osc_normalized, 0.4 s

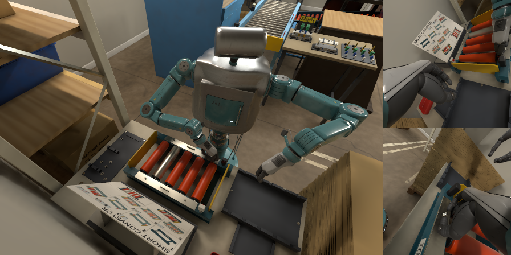R 363 -6 71, 1 1 -100, 34 94 1, 11, tips 18 28 107, 17 65 108, 7 43 71. L 479 241 247, 0 -1 -100, -71 70 -1, 20, tips 15 -29 125, 21 -64 125, 4 -64 125. Base. Camera 897 58 941, -62 -20 -76, -31 95 1

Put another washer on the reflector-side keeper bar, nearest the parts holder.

[0.002, -0.004, 0.050, 0.000, 0.000, 0.000, 0.76, 0.000, 0.000, 0.000, 0.002, -0.003, -0.006, 0.000, -0.001, 0.006, 0.000, 0.000, 0.000, 0.000, 0.000, 0.000, 0.58, 0.000, 0.000, 0.000, 0.000, 0.000, 0.000, 0.000, 0.000, 0.000, 0.000, 0.000, 0.000]
